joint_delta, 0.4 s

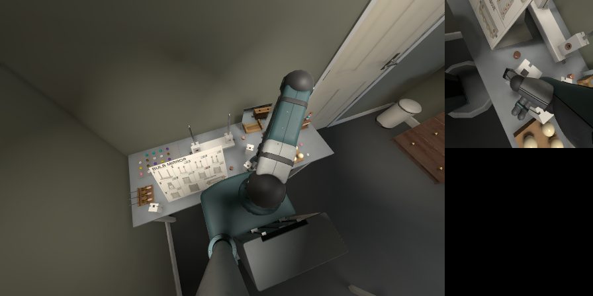R joints 39 63 130 -13 -63, 239 -172 108, -55 -25 -80, 73 33 -60, 0, tips 80 72 74, 20 39 112, 5 40 110. Torso joints 875. Base. Head -18 62. Camera 1 153 1028, 45 -14 -88, -31 -95 0

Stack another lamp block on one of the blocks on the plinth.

R463408529566690501t475512497i500498499m500500500 B500500500
